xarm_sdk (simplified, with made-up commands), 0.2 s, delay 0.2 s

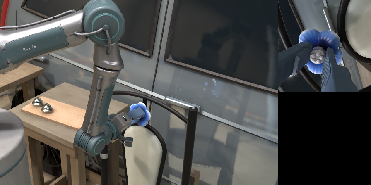R 383 -422 901, 90 -40 -15, 14 60 -79, 23. Base. Camera -802 -616 1623, 88 14 -46, 17 -99 3
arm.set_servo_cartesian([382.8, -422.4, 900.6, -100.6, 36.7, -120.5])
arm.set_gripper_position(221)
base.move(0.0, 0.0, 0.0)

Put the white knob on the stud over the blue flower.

arm.set_servo_cartesian([387.8, -419.0, 907.9, -150.9, 80.0, -174.7])
arm.set_gripper_position(2)
base.move(0.0, -0.2, 0.0)
